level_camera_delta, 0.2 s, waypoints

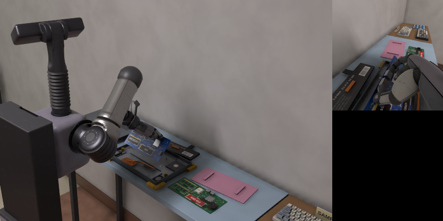R -15 871 1591, 50 71 50, 71 0 -70, 21, tips 14 16 91, 14 62 91, 5 38 53, -9 36 47. Base. Camera 991, 1 43 90, 100 -3 0

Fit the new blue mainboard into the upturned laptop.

R497509502500501500485t501513496i502487495m500500500r500500500
